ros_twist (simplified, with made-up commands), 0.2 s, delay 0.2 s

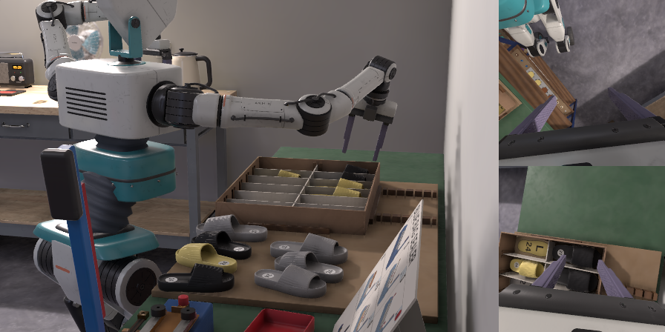R 578 -400 116, 10 30 -95, 47 -85 -22, 78. L 393 272 250, 0 0 -100, 0 100 0, 128. Base. Camera -1180 -1549 626, 72 65 -26, 66 -75 -1

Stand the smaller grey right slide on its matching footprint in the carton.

right_twist: {linear: {x: -0.002, y: -0.001, z: 0.001}, angular: {x: 0.00, y: 0.00, z: 0.00}}
right_gripper: {position: 0.078}
left_twist: {linear: {x: 0.001, y: -0.002, z: -0.001}, angular: {x: 0.00, y: 0.00, z: 0.00}}
left_gripper: {position: 0.128}
cmd_vel: {linear: {x: 0.000, y: 0.000}, angular: {z: -0.29}}
